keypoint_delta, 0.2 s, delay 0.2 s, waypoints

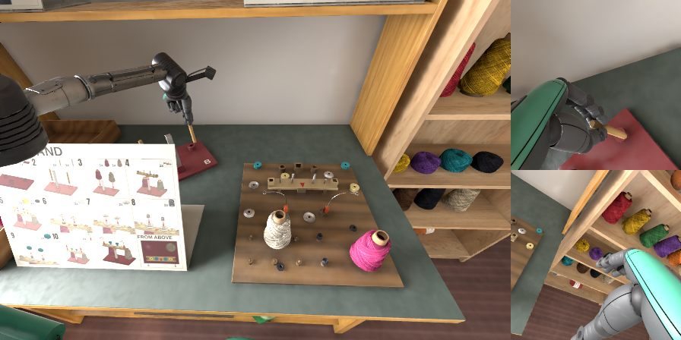R 428 73 139, -1 100 0, 21 0 98, 96, tips 15 -12 123, 21 106 124, 4 106 125, -13 107 122, -28 104 102. L -238 361 627, 0 100 0, 39 0 -92, 3, tips 15 -38 125, 24 -53 125, 7 -57 126, -10 -43 56, -22 -42 51. Base. Head 12 39. Camera 508, -1 70 72, 100 2 0

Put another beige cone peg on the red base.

R499501500501500500500500500t500500500i500500500r500500500 L482512506498500504502500496t501488496i499503499m499508496r500501501l501501501 B500500500 E501500
